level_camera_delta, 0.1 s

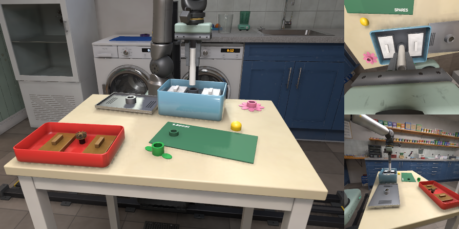R 66 184 820, 0 100 0, -96 0 26, 20. Camera 360, 0 41 91, 100 1 0

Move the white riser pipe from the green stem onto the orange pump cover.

R504512508501500500480
